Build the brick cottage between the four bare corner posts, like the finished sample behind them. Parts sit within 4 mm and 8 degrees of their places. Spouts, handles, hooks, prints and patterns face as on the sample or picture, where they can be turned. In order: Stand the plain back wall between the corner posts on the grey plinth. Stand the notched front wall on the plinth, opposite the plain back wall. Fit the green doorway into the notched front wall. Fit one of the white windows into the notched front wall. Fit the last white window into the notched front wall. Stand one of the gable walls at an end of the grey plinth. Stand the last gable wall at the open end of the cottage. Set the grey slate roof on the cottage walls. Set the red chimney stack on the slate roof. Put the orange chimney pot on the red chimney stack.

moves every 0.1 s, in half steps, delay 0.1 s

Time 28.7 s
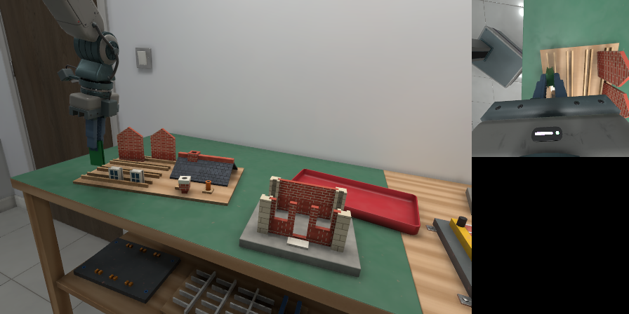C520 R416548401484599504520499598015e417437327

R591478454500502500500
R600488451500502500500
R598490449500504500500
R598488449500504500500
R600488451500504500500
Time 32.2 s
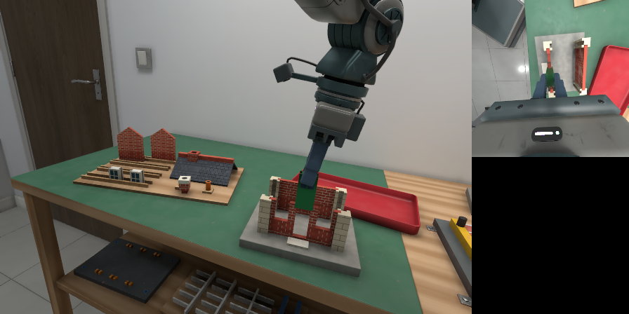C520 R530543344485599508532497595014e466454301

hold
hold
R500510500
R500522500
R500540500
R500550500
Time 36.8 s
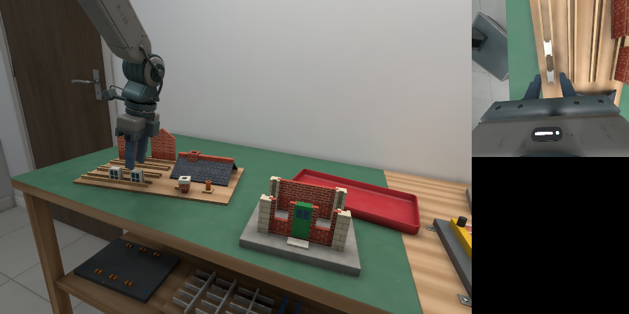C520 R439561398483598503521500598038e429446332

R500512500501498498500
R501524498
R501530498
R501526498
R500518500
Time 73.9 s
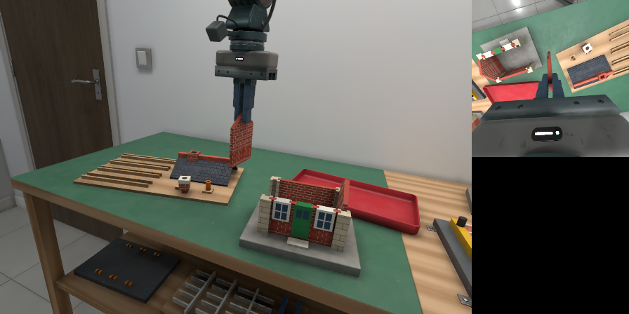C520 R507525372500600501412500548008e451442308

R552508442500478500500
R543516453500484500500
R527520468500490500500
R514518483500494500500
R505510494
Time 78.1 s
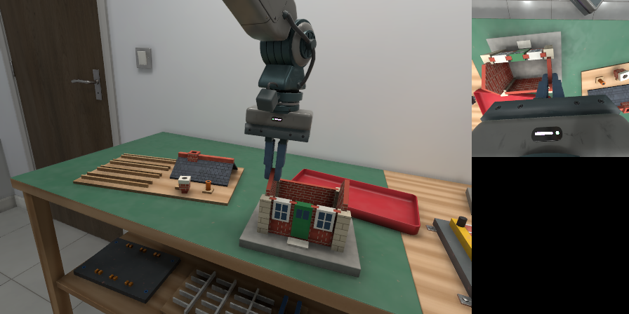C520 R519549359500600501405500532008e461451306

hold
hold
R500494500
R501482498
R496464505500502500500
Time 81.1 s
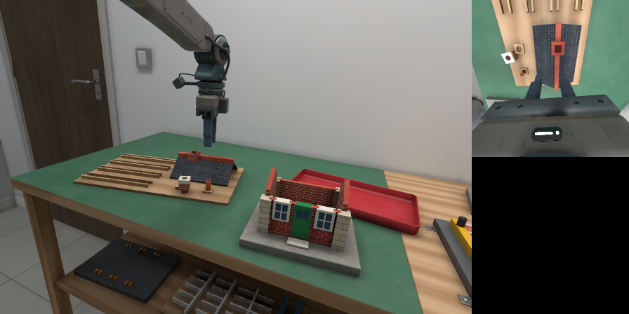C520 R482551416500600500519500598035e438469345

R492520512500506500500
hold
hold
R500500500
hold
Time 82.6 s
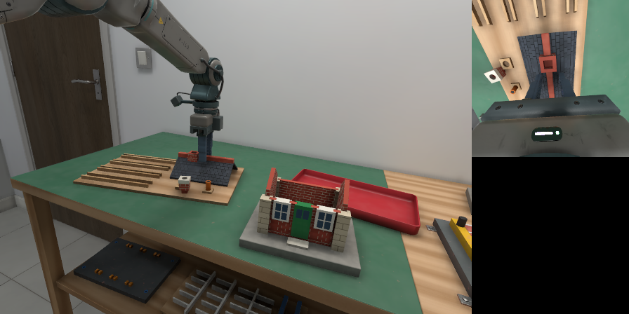C520 R480562419500600500523500597035e438473348

hold
hold
hold
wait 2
R500486500
R501472498500498500500
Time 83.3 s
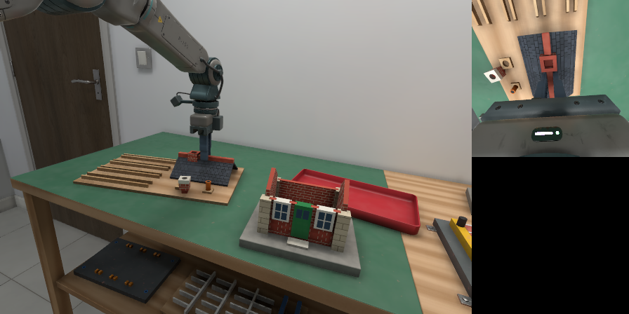C520 R480561419501600500523500597012e438472347

R510454488500490500500
R518444476500482500500
R524444468500476500500
R527454468500470500500
R527464468499468502500
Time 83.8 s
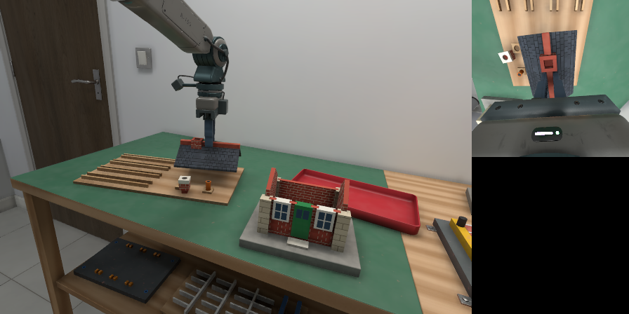C520 R485549413501600501506499600012e440464341

R527468468499466502500
R526470467500464500500
R523472470500462500500
R525476471500462500500
R523478473500462500500
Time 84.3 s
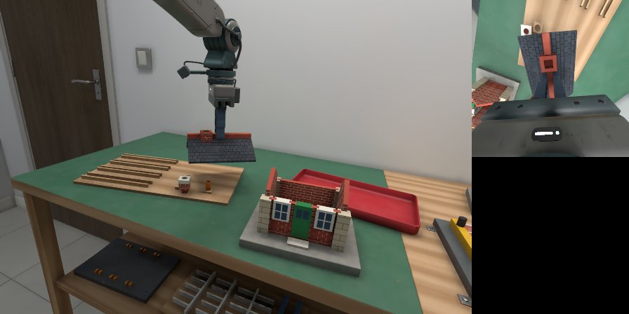C520 R491542406501600500476500597012e443459336

R522478471500462500500
R520478473500462500500
R521478476499462502500
R522480474499462502500
R521480476500462500500
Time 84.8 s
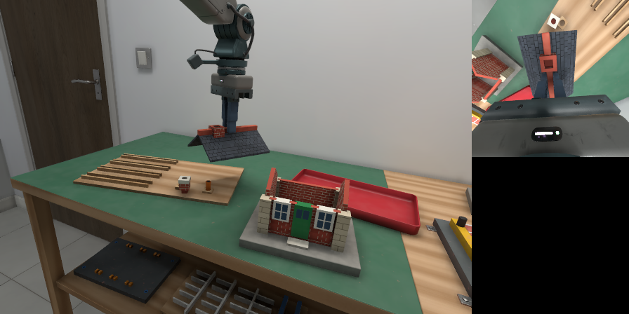C520 R498536398500600500441500581012e448456329

R519480474500462500500
R519480477500462500500
R519480477500462500500
R519480477500464500500
R518482476500462500500
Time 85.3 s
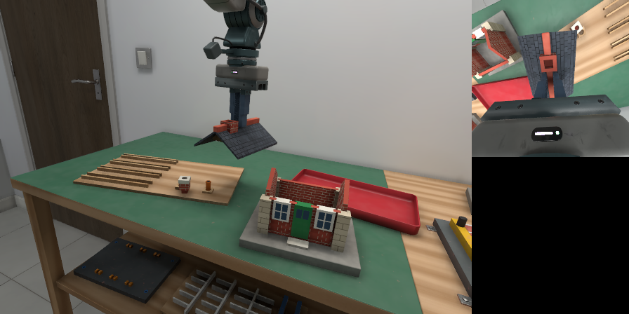C520 R503530392500600500417500555012e450453323

R519484477500462500500
R519484477500462500500
R519484477500462500500
R518488479500462500500
R519492477500464500500
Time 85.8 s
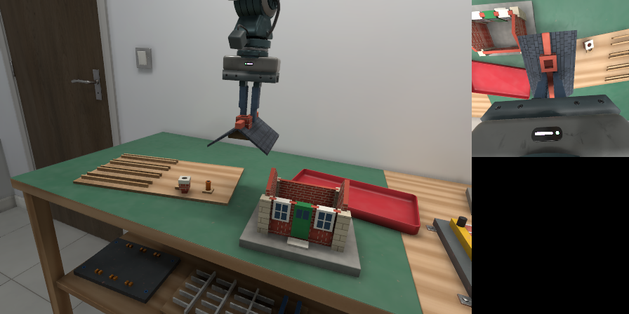C520 R508527386500600500404500526012e453452319

R518494476500462500500
R518494476500462500500
R518496476500462500500
R519498477500462500500
R519500477500462500500
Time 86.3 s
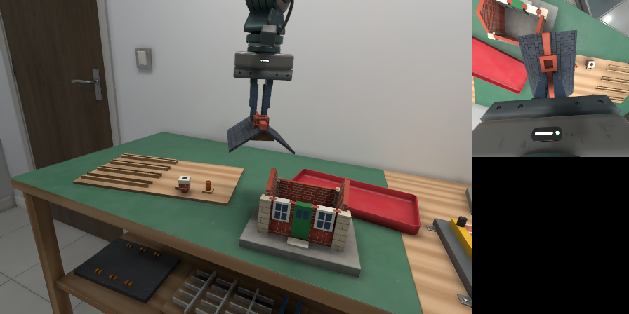C520 R513526380500600500401500488012e457451314

R519500477500462500500
R521500476500464500500
R521500476500462500500
R519500474500462500500
R519498474500462500500
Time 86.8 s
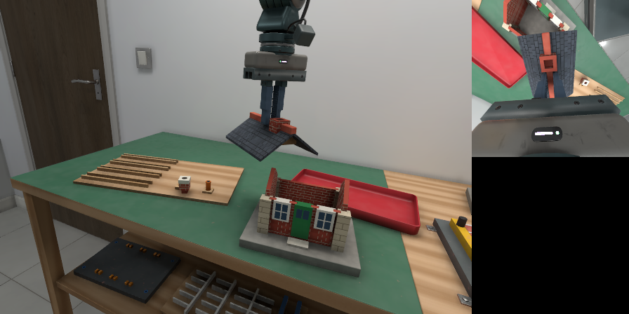C520 R518526373500600500411500455012e460452309

R522498474500462500500
R523498473500462500500
R523500473500462500500
R525500471500462500500
R525500471500462500500
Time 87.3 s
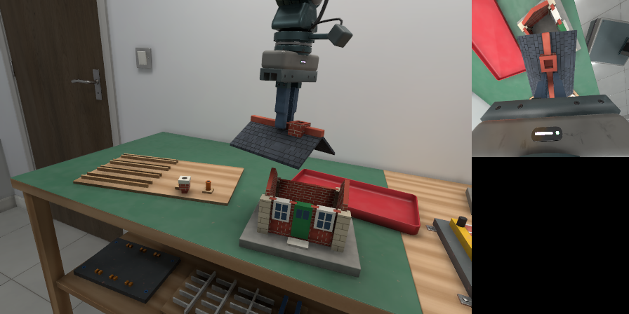C520 R524526367500600500430500429012e463453305

R526502467500464500500
R527506465500464500500
R528512464500464500500
R528520466500468500500
R525534471500474500500
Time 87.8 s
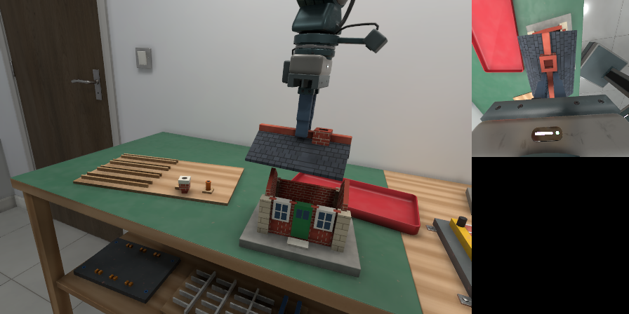C520 R532528357500600500459500409012e468455298

R519546477500482500500
R510544488
R502532494501498498500
R498516499
hold
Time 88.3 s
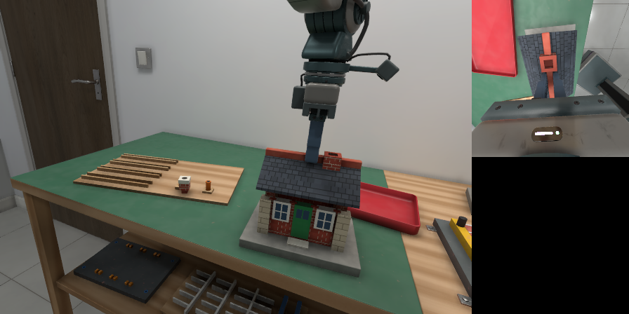C520 R534538354500600500467500406012e471458296

hold
R502506501
R504512501
R504516501
R503516500e508510496
R500514500
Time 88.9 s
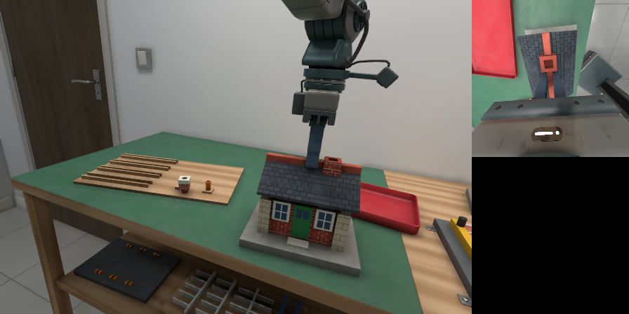C520 R535540354500600500467500406012e472460297

R501514498
R500514500
R500512500
R500508500
hold
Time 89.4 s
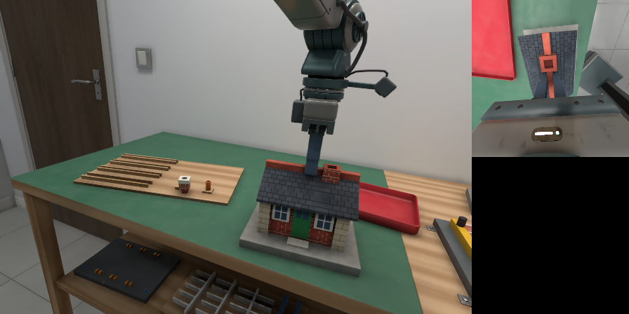C520 R535543354500600500467500406012e473461296

hold
R500504500
R500500500
R499498502
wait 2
R497502500
hold
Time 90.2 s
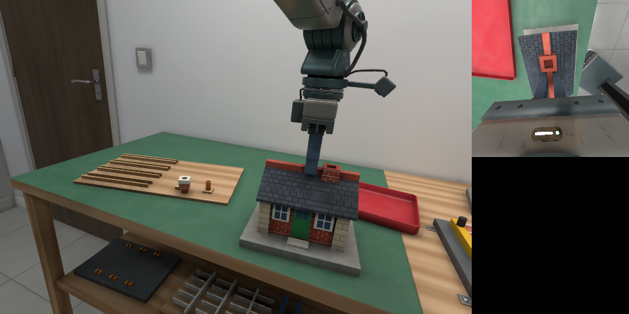C520 R535543354500600500467500406012e472460296

hold
hold
R500502500500500500511
hold
hold
hold
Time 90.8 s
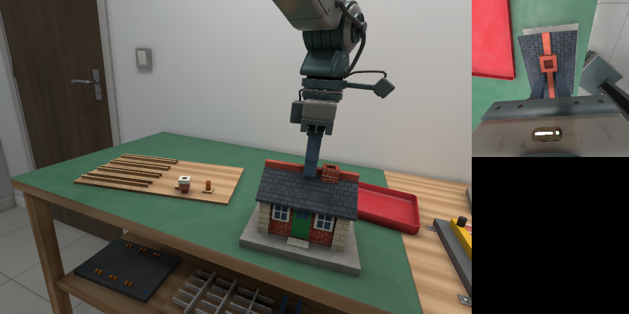C520 R535543354500600500467500406023e473460296

R500492500
R500480500
R493466505500498500500
R476454513498498499500
R455458525498496496526
R436474535498492493500
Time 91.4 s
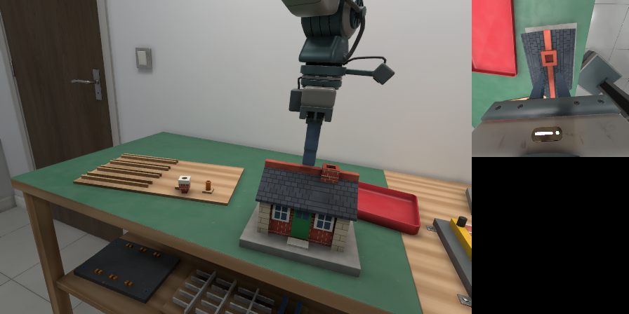C520 R531536356501600500468500405025e468455297

R424492540496490489500
R414502545496488486500
R410512547496484486500
R410526547496484486500
R413536547497484485500
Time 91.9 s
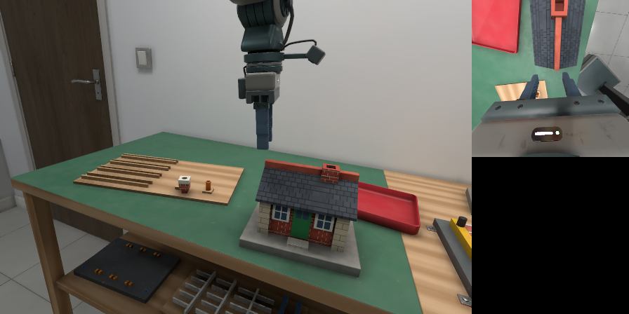C520 R510535368512599497479500402049e456444302

R415540548499484483500
R416542547497484485500
R416542547497486485500
R419544546499486486500
R421544543500488487500
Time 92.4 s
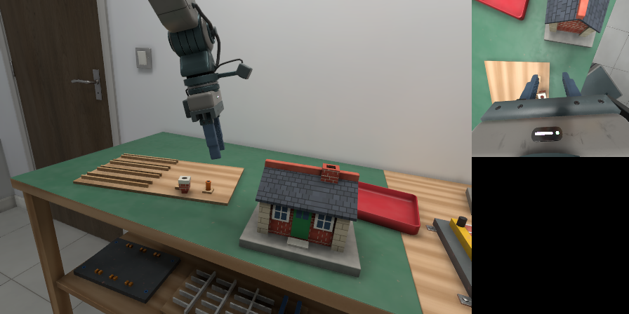C520 R487546380527596498493500400049e445441314

R432544537499490492500
R442546532500494494500
R458542522500496494500
R476534513
R489522504
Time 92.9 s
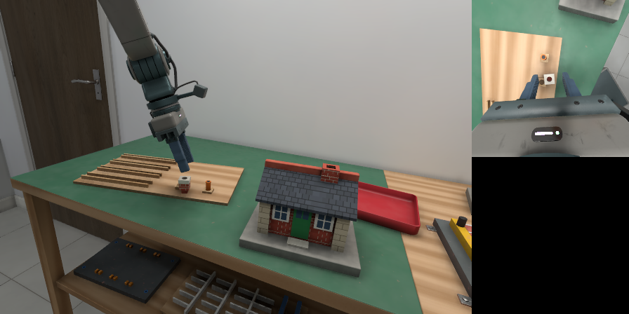C520 R473557388534594500500500400049e440444323

R496510502
hold
hold
hold
R503504500
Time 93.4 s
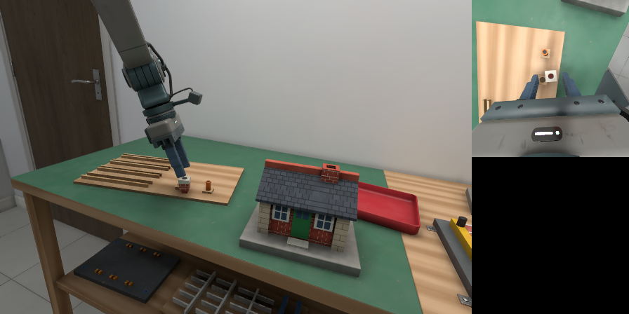C520 R471560389534594500500500400049e440446325

R504512498
R504524498e513514506
R503530500
R503526500
R500516500
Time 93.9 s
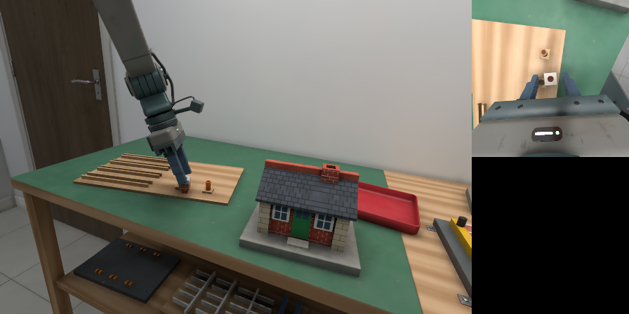C520 R472566389534594500500500400049e442449327

hold
R500502500
hold
R500500500500500500476
hold
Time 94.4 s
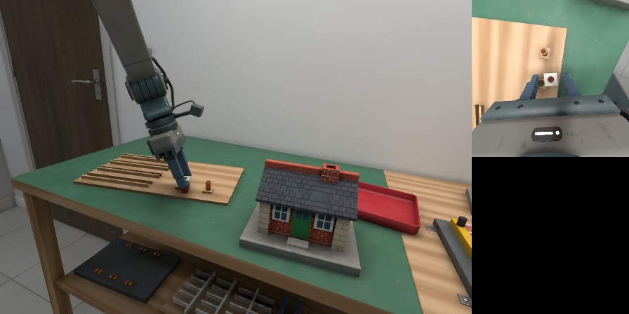C520 R472567389534594500500500400033e442449327

hold
hold
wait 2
R501488498
R504474498
R514456493500502500500
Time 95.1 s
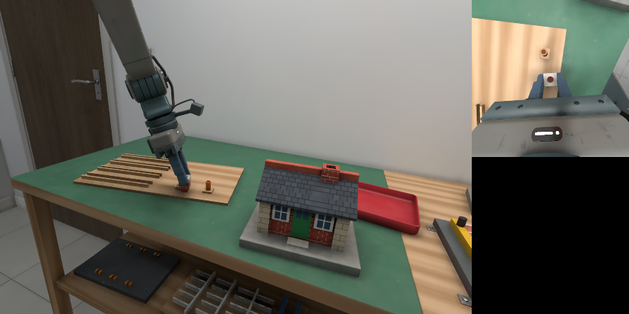C520 R472564389534594500500500400026e442448326

R526444485
R543438477500504500500
R556440469500506500500
R567440465500508500500
R575438461500510500500
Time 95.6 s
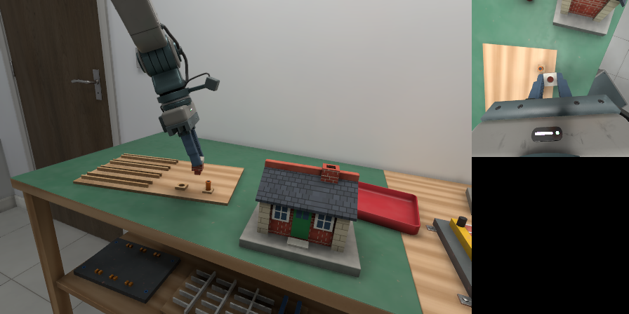C520 R482550384534594499496500400026e443442318

R580438458500510500500
R583440458500512500500
R582442456500512500500
R582442456500514500500
R584446453501514498500
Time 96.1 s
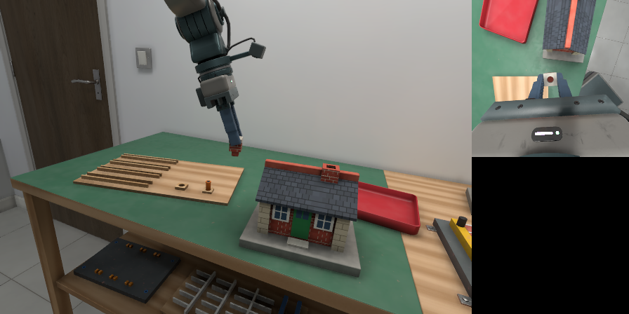C520 R506533371534594495484500401026e447438305

R588458452500514497500
R591472451498514499500
R594484451500514500500
R593494453500514500500
R586498455501512498500
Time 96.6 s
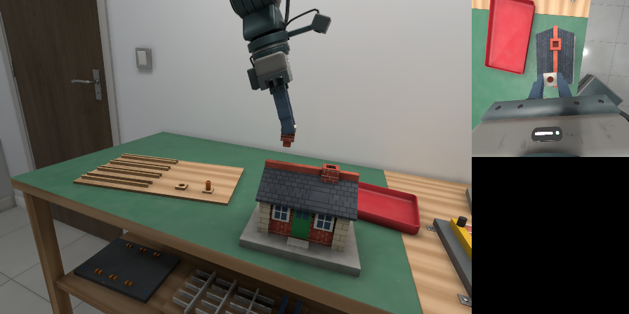C520 R527526360533594491473500404026e453441301

R572506461500508500500
R558514468498506499500
R538520480
R519518490
R507510495
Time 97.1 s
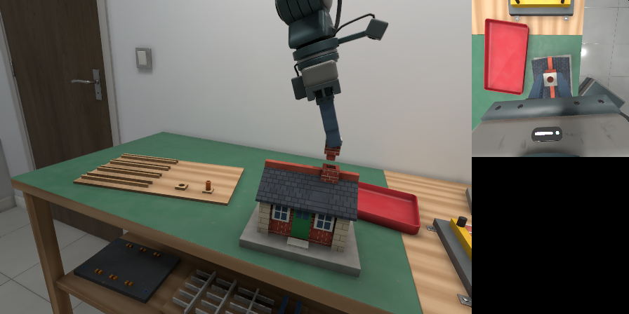C520 R543529351533594488467500405026e462449300

hold
hold
hold
R499506502501500498500
R500512503
R500514500
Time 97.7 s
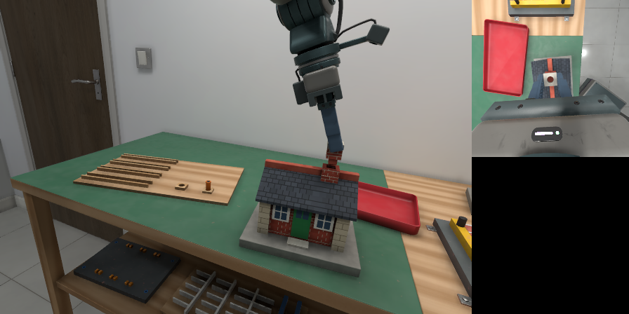C520 R543531351534593489467500405026e462449300

R500514500
R500512500
R500512500
R500512500
R500510500
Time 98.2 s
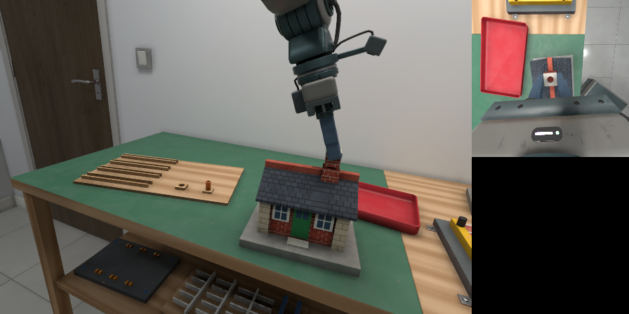C520 R543534351534593489467501405026e463450301

R500506500
hold
hold
R501506498500500500510
hold
hold
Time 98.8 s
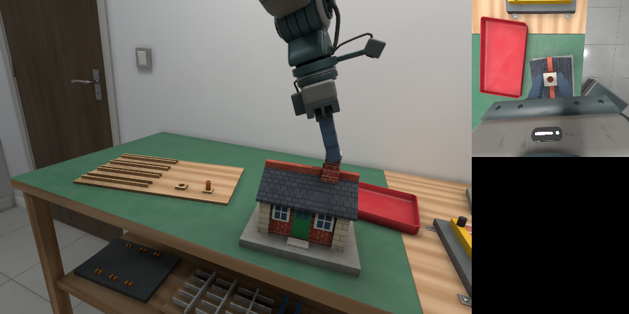C520 R543535351534593489467500405036e463451301

R500500500
R498492499
R500480500
R492468506500502500500
R476456516500506500500
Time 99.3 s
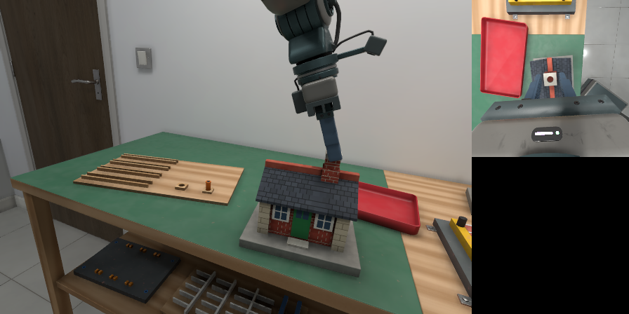C520 R543533351534593489467500405036e463450301

R456464531500510500500
R440486543499516502500
R429512550499522502500
R419528555500528500500
R415534557500532500500
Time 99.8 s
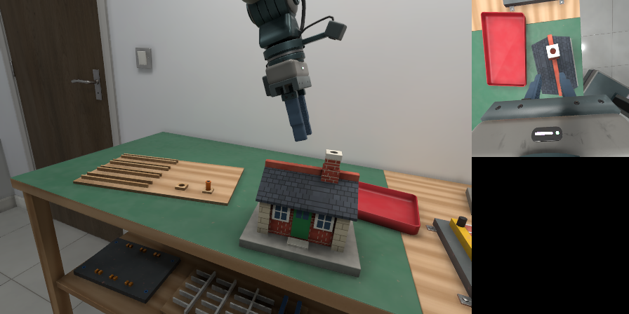C520 R529529361531594484454500411036e457447306

R415538557500534500500
R418546556500536503500
R421552553500534503500e489528551
R422554552500532500500e491532550
R422556552500532500500e487534552
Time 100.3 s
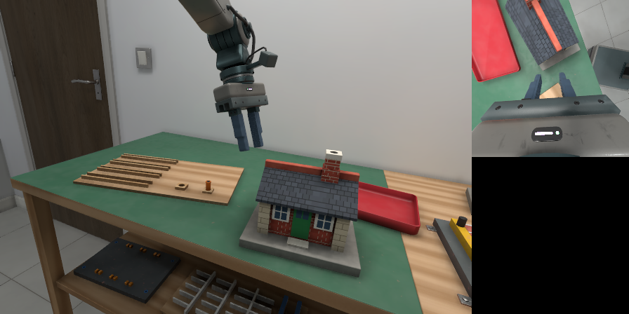C520 R505542377524594475427500431036e451452322

R425556552500528500500
R430556548502524501500
R438554542502518501500
R449554535500514500500
R464548527500510500500
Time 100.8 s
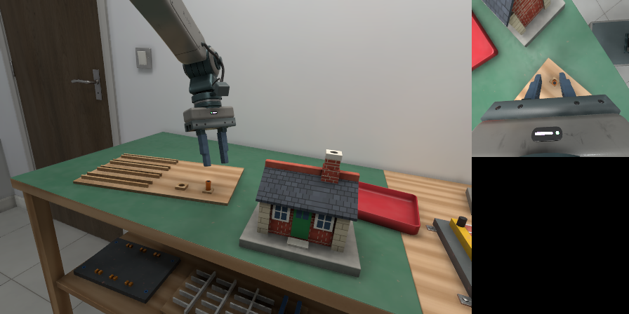C520 R488557389518594471415500448036e446461335

R480538514
R492522504
hold
R499502502
hold
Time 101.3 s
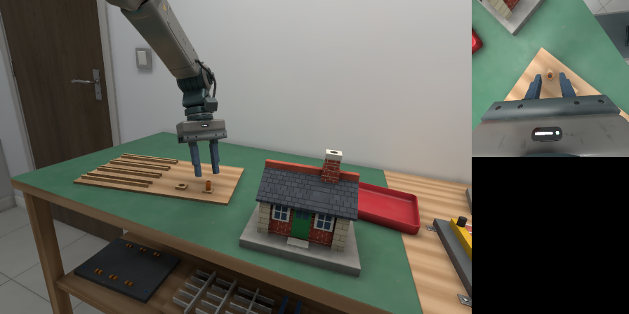C520 R485563391517594471414500449036e446464337

hold
R501504498
R503512500
R504522498
R503528497
R501524498
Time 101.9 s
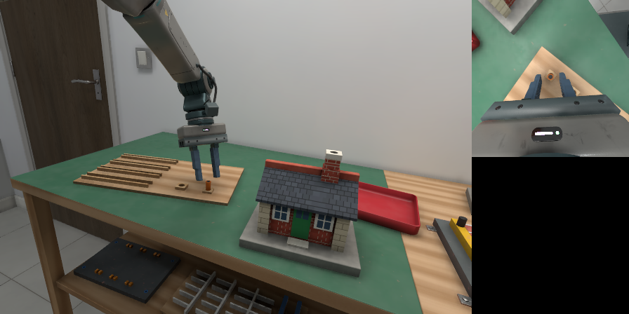C520 R485567391518594471414500449036e447467338

R500516500
R500508500
hold
hold
R500500500500500500476
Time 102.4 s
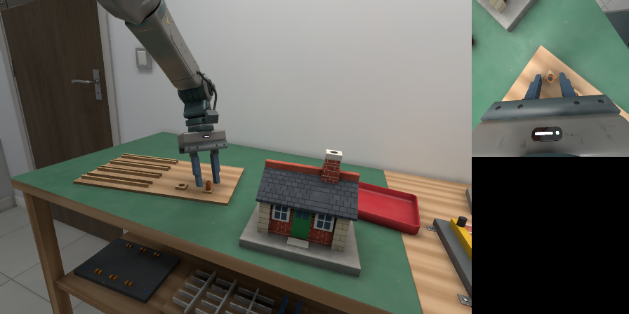C520 R485569391518594471414500449036e447468339

hold
hold
hold
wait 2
R500486500
R503472497
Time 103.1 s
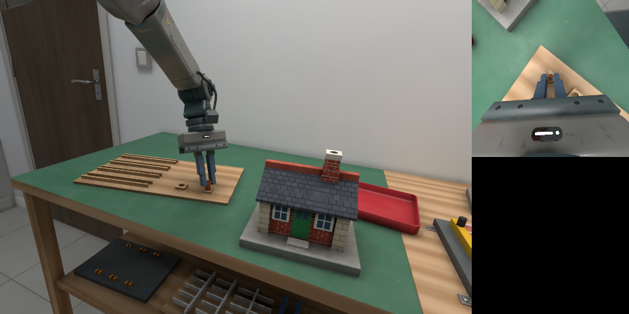C520 R485569391518594471414500449013e447468339

R513452490
R527442481
R540436471
R552436463
R563434457
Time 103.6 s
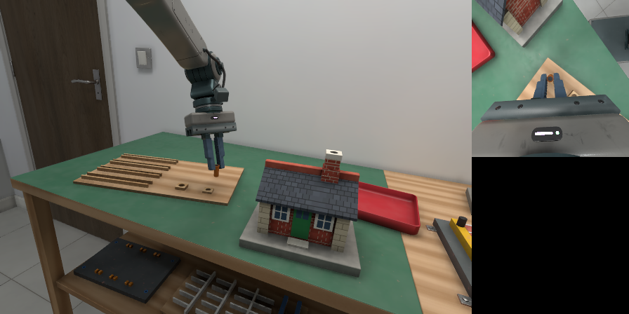C520 R493554386518594471414500449013e448460332

R571434450
R575434448
R577434447
R575434448
R577436447
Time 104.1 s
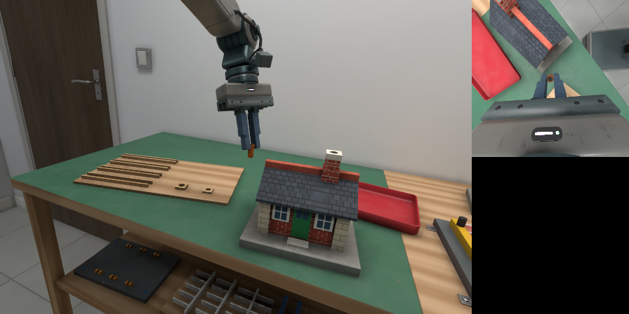C520 R511538373517594471414500449013e452455323

R578442445
R582448444
R581456445
R577468447501500498500
R567484452
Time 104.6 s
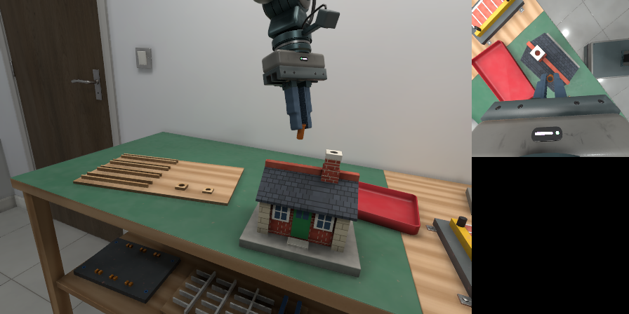C520 R534523358517594471414500449013e460456314

R558500460
R539512473498500499500
R520518486
R508512494
hold
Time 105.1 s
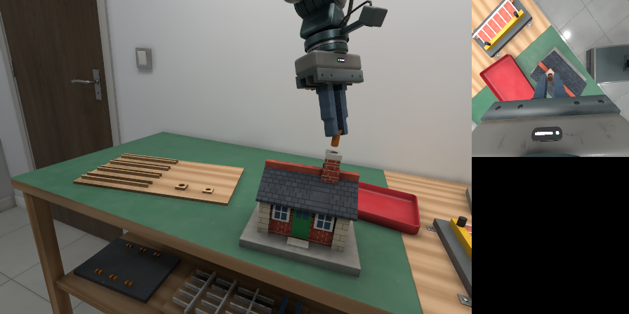C520 R543525351518594471414501449013e465460313

hold
hold
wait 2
R499506502
R499512502
R499516502
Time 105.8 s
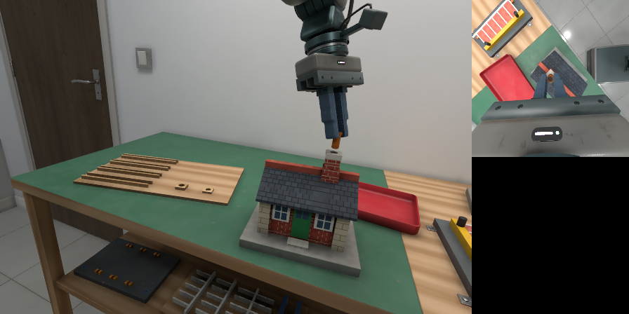C520 R543526351518594471414501449013e465460313

R500514500
R500514500
R500512500
R500508500
hold
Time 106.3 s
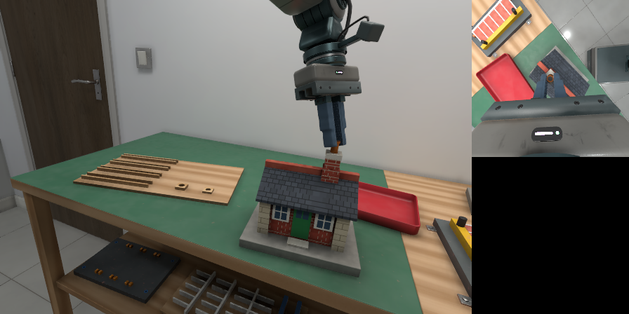C520 R543530352518594471414501449013e465461313

hold
R500500500500500500511
hold
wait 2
R500498500
R500488500
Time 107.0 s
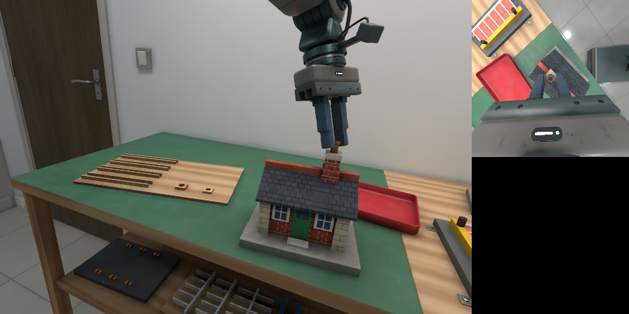C520 R543530352518594471414501449024e465461313

R498476499500500500526
R498454499
R494436498
R481428489
R463434479
